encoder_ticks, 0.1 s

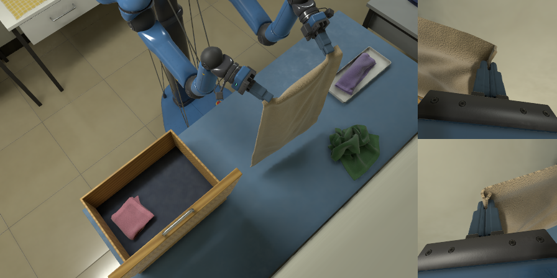R joints -1 62 103 14 -90 -89, 744 -148 1439, 93 26 -26, -28 0 -96, 5. L joints -3 62 102 12 -90 -89, 745 134 1440, 93 -26 -27, 28 0 96, 4. Torso joints 677. Base. Camera 1138 -634 2425, -37 23 -90, 64 77 -7
2033,2751,3218,2204,1019,1032,5,2015,2755,3212,2188,1019,1034,4,677,0,0,2048

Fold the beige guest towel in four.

2034,2768,3163,2204,1049,1021,4,2016,2771,3157,2189,1051,1024,0,677,0,0,2048
